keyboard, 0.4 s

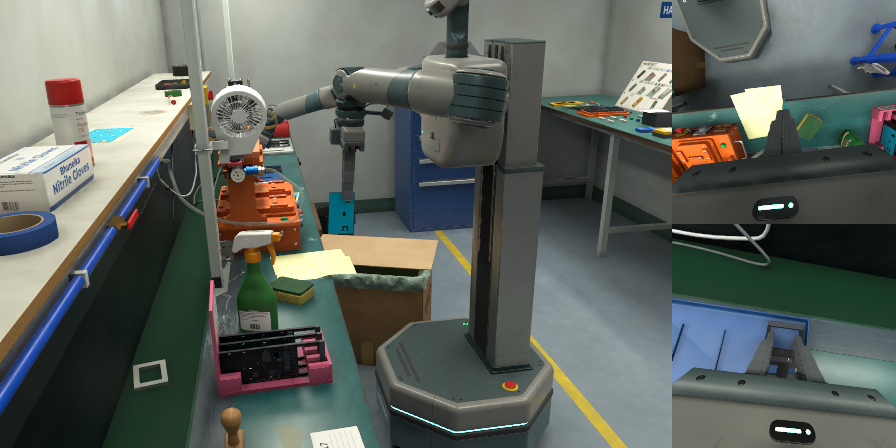R -400 611 2469, -53 85 -8, -14 0 99, 35. L 13 411 1382, -7 100 2, 15 3 -99, 0. Base. Camera 632, -1 33 94, 100 3 0

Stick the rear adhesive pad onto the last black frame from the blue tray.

R> d5 r30 s4 q2 z7 L> x1
